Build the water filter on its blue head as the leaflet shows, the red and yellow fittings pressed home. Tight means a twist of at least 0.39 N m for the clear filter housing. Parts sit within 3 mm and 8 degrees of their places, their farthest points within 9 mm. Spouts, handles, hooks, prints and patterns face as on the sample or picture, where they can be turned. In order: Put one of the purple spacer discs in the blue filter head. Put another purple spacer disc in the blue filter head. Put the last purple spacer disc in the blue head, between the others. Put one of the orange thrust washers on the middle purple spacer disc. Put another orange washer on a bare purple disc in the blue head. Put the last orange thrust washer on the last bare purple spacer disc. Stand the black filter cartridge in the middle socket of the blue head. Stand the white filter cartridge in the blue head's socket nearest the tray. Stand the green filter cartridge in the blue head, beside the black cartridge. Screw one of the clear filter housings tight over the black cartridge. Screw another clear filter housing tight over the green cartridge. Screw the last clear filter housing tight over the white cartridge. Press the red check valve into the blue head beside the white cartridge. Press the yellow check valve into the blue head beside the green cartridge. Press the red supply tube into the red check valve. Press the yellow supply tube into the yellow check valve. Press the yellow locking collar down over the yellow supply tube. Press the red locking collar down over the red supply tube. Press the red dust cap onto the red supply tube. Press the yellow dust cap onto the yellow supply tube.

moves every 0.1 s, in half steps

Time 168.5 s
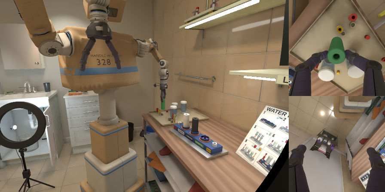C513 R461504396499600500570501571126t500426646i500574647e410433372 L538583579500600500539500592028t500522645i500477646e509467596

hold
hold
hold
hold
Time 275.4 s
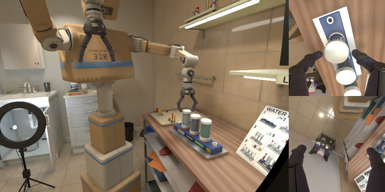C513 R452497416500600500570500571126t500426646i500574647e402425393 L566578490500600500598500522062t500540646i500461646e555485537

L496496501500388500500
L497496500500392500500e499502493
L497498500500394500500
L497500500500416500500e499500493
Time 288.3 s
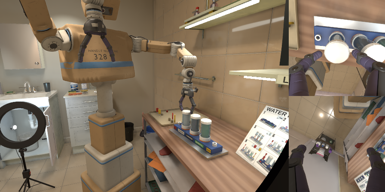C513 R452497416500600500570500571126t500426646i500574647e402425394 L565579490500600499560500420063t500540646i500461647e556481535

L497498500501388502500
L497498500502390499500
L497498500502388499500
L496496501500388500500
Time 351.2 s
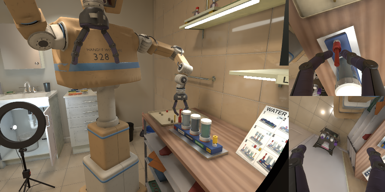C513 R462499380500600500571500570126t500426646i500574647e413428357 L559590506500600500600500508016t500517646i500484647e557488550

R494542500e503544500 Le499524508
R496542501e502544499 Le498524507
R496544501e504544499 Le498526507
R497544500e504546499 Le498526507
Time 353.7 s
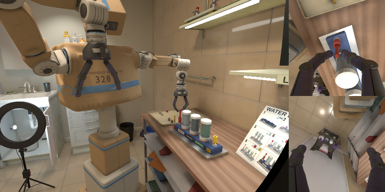C513 R462521380500600500571500570126t500426646i500574647e413450358 L559582506500600500600500508016t500517646i500484647e554499555

R497450500e501454502 L497450500e500456500
R497460500e504458499 L497458500e503460497
R497474500e505468496 L497472500e502468496
hold
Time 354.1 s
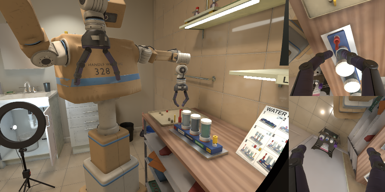C513 R462513380500600500571500570126t500426646i500574647e413442357 L559574506500600500600500508016t500517646i500484647e554491555

hold
hold
R496496501
hold
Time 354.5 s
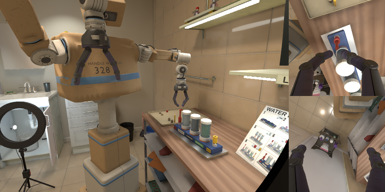C513 R462513380500600500571500570126t500426646i500574647e413441357 L559574506500600500600500508016t500517646i500484647e554491555

L497498505500498500500t500502500i500498500
L498504513500494500500
L495512528500486500500i500498500
L493522546500478500500
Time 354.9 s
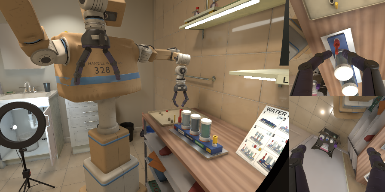C513 R462513380500600500571500570126t500426646i500574647e413441357 L558576510500600500599500515020t500519646i500482647e552489557

L490530562500470500500
L490534570500464500500
L490538573499462498500
L491542577499462498500
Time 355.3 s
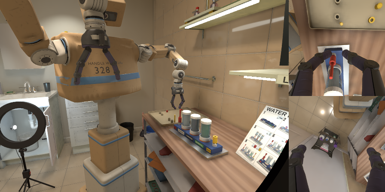C513 R462513380500600500571500570126t500426646i500574647e413441357 L557584524500600500592500539020t500519646i500482647e546481564

L492542573500462500500e475482520
L491544566500466500500
L493542549499474498500
L494534529500484497500
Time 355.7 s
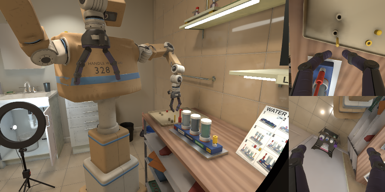C513 R462513380500600500571500570126t500426646i500574647e413442357 L556593536500600500582500558020t500519646i500482647e542479567

L496522511
L498508501500498500500
hold
hold
hold
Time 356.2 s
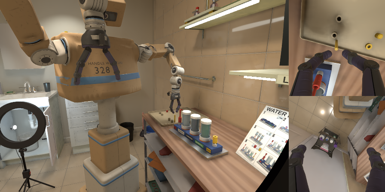C513 R462513380500600500571500570126t500426646i500574647e413442357 L556596537500600500581500559020t500519646i500482647e543480566

L496508498
L496520498
L494534500502500499500
L494546500
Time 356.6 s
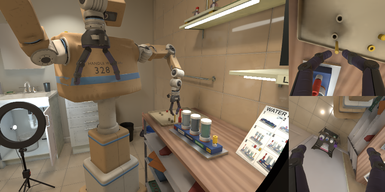C513 R462513380500600500571500570126t500426646i500574647e413442357 L556601537500600500581500559020t500519646i500482647e545483565

L497546500
L497540500
L497528500
L497518500
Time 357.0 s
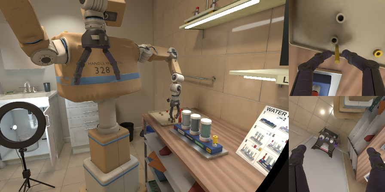C513 R462513380500600500571500570126t500426646i500574647e413442357 L556609536500600500581500559020t500519646i500482647e548489562

L497508500
hold
hold
Lt500496500i500505500
hold
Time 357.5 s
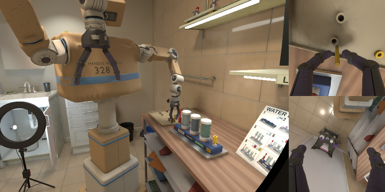C513 R462513380500600500571500570126t500426646i500574647e413442357 L556610537500600500581500559019t500518646i500482647e549490562

Lt500496500i500505500
Lt500496500i500505500
Lt500496500i500505500
Lt500496500i500505500
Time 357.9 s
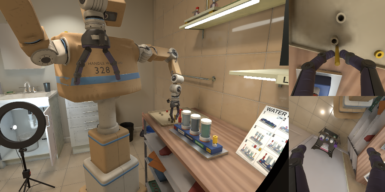C513 R462513380500600500571500570126t500426646i500574647e413442357 L556610536500600500581500559008t500513646i500488647e549490562

Lt500496500i500506500
Lt500495498i500510496
Lt500483491i500526485
Lt500473483i500539471
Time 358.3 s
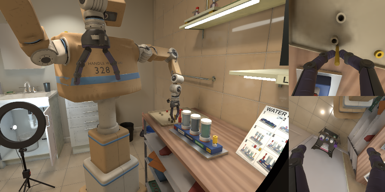C513 R462513380500600500571500570126t500426646i500574647e413442357 L556610536500600500581500559003t500511646i500491647e549490562

L498496501t500470481i500541468
L497488500i500542468
L497478500
L497464500
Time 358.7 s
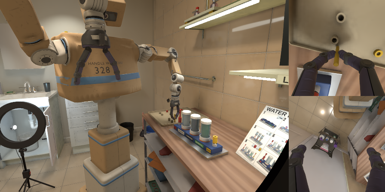C513 R462513380500600500571500570126t500426646i500574647e413442357 L556608536500600500581500559001t500510645i500492646e548489562

L498454501
L497458500
L497468500
L497484500
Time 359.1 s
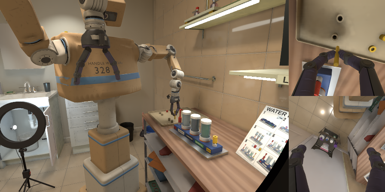C513 R462513380500600500571500570126t500426646i500574647e413441357 L556601536500600500581499559001t500510645i500492646e545484565

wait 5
L497498500
hold
hold
hold
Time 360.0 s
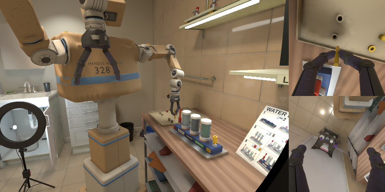C513 R462513380500600500571500570126t500426646i500574647e413442357 L556601536500600500581500559001t500510645i500492646e545483565

L499486498500504500500
L500472497500510500500
L507460486500520500500
L511454477500528500500
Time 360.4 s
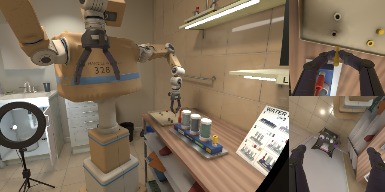C513 R462513380500600500571500570126t500426646i500574647e413442357 L557595535500600500586500551001t500510645i500492646e544481565

L519456467500534500500
L524464463502536499500
L524472460502538499500
L523478456500540500500
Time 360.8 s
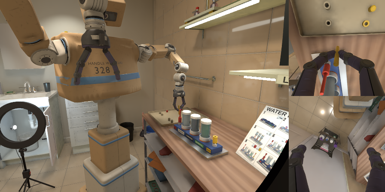C513 R462513380500600500571500570126t500426646i500574647e413442357 L562589527501600501596499527001t500510645i500492646e545482564

L523482456500538500500
L524484455502538499500
L526486456502540499500
L526488456502540499500
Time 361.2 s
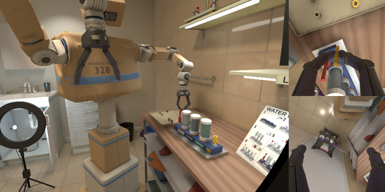C513 R462513380500600500571500570126t500426646i500574647e413441357 L567586518501600501600499500001t500510645i500492646e550487560

L524490455500538500500
L523490453500538500500
L523490456502538499500
L523488456502540499500
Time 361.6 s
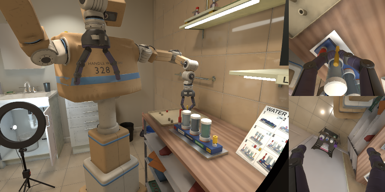C513 R462513380500600500571500570126t500426646i500574647e413441357 L573585509501600501596499473001t500510645i500492646e555493554

L523488456502540499500
L521490455502538499500
L521490455502538499500e527514452
L521490455502538499500e526506453
